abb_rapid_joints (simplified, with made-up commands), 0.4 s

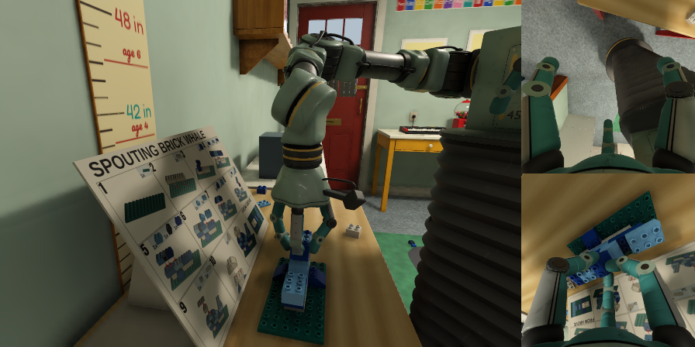R joints 97 19 -115 79 -102 85 -137, 562 -114 87, -4 -3 -100, 98 -20 -3, 18, tips 0 -24 146, 3 2 138, -20 13 146. L joints 106 31 -71 125 -110 130 -32, 345 114 325, 0 0 -100, 10 -100 0, 142, tips 0 82 147, 71 -41 147, -71 -41 147. Torso joints 323. Base. Camera 806 230 334, -43 -86 -27, -90 44 0
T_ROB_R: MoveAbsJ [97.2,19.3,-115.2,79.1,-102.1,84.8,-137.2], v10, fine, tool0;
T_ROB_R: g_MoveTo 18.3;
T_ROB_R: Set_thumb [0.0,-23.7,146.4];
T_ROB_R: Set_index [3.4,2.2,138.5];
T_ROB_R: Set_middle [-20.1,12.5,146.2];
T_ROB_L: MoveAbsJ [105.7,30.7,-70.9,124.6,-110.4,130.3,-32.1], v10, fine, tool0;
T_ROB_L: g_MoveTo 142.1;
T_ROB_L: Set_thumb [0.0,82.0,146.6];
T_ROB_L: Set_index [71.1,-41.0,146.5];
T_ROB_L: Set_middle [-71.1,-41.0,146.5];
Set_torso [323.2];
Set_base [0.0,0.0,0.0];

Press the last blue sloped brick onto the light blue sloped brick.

T_ROB_R: MoveAbsJ [96.0,22.4,-113.8,83.2,-104.2,79.9,-133.2], v50, fine, tool0;
T_ROB_R: g_MoveTo 2.8;
T_ROB_R: Set_thumb [1.0,-7.7,139.4];
T_ROB_R: Set_index [3.2,2.0,138.3];
T_ROB_R: Set_middle [-8.1,-6.6,137.1];
T_ROB_L: MoveAbsJ [105.7,30.6,-71.1,124.4,-110.5,130.3,-32.3], v10, fine, tool0;
Set_base [0.0,0.1,0.0];
